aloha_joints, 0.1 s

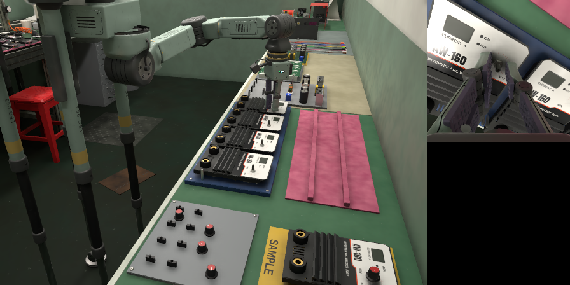R joints -80 97 79 113 79 97 118, 635 177 854, 0 0 -100, 48 -88 0, 17. Torso joints 580. Base. Camera 735 -927 1264, -24 86 -45, 96 26 0
[-1.404, 1.689, 1.380, 1.969, 1.386, 1.699, 2.056, 0.14, 0.580, 0.000, 0.000, 0.000]

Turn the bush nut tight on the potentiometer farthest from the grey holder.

[-1.401, 1.727, 1.406, 1.963, 1.362, 1.660, 1.526, 0.14, 0.580, 0.000, 0.000, 0.000]
